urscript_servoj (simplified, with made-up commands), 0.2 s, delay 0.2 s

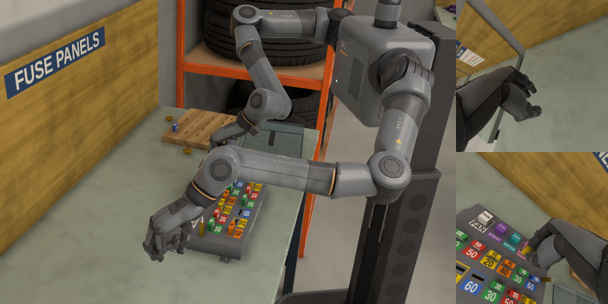R joints 89 30 -100 114 53 -89 135, 486 43 151, -1 0 -100, 90 -43 -1, 3, tips 16 36 122, 24 56 125, 6 55 124, -13 42 57. L joints 28 56 -22 85 43 -63 29, 668 437 168, -1 1 -100, -98 -17 1, 30, tips 17 -24 124, 26 -70 125, 6 -70 124, -13 -40 67. Torso joints 754. Base. Camera 739 1327 872, -18 -87 -46, -98 18 5
right: servoj([1.5498, 0.5219, -1.7538, 1.9978, 0.9289, -1.5574, 2.3648])
right: rq_move(248)
right: set_thumb([0.016, 0.036, 0.122])
right: set_index([0.024, 0.056, 0.125])
right: set_middle([0.006, 0.055, 0.124])
right: set_ring([-0.013, 0.042, 0.057])
left: servoj([0.4957, 0.9747, -0.3822, 1.4778, 0.7551, -1.1038, 0.5070])
left: rq_move(175)
left: set_thumb([0.017, -0.024, 0.124])
left: set_index([0.026, -0.070, 0.125])
left: set_middle([0.006, -0.070, 0.124])
left: set_ring([-0.013, -0.040, 0.067])
set_torso([0.754])
set_base([0.000, 0.000, 0.0000])

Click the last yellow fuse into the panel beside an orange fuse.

right: servoj([1.5752, 0.2110, -1.6803, 1.7168, 1.0188, -1.6019, 2.3463])
right: rq_move(255)
right: set_thumb([0.023, 0.073, 0.102])
right: set_index([0.022, 0.034, 0.114])
right: set_middle([0.006, 0.035, 0.112])
right: set_ring([-0.013, 0.041, 0.058])
left: servoj([0.4974, 0.9760, -0.3812, 1.4793, 0.7575, -1.1069, 0.5066])
left: rq_move(174)
left: set_thumb([0.017, -0.023, 0.124])
left: set_index([0.025, -0.071, 0.125])
set_torso([0.752])
set_base([0.000, 0.000, -0.0004])
